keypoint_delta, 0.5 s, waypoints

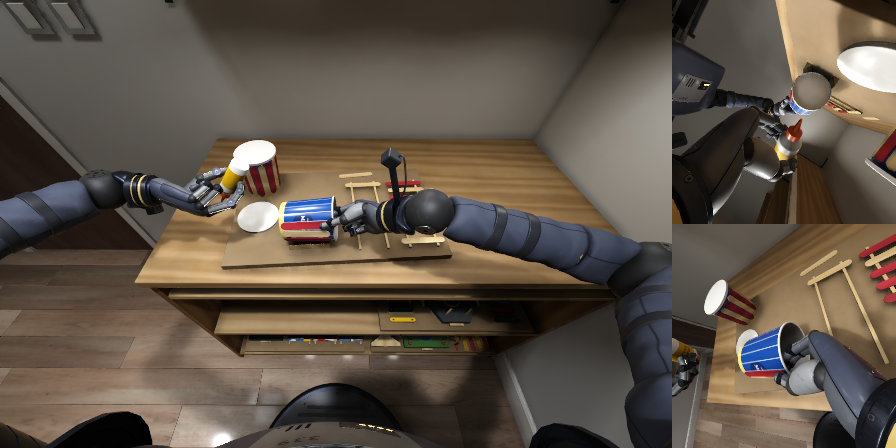R -21 412 345, -91 40 -12, 12 51 85, 0, tips 16 40 124, 24 54 125, 7 54 125, -10 43 56, -22 42 51. L -215 335 400, 76 -15 63, -63 -38 68, 29, tips 15 -23 125, 24 -67 125, 6 -69 126, -10 -43 55, -22 -42 50. Base. Head 1 50. Camera 527, 0 77 64, 100 0 0

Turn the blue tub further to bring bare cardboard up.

R502522505498483488494486497t501515494i497492497m499493496r500500500l500500500 L500500500509505490490494510t500490498i499505499m500505499r500500500l500500500 E499500
